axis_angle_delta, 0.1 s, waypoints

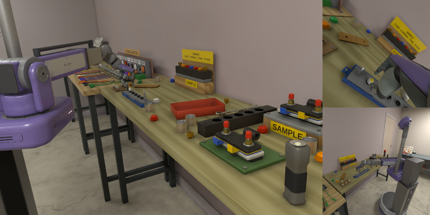R 315 650 72, 3 1 -100, 91 42 3, 9, tips 14 27 121, 15 70 123, 7 33 78, -9 29 70, -18 31 63. Base. Camera 541 -893 387, -3 96 -29, 100 1 -8

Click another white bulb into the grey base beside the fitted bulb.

position: -1.2 2.0 3.2; rotation: -0.28 -0.96 0.05 0.7; gripper: 0.8; thumb: 0.1 0.0 0.0; index: 0.0 -0.2 0.0; middle: -0.1 0.1 0.3; ring: 0.0 0.2 0.5; little: 0.1 0.0 0.4
base: 0.0 0.0 0.0
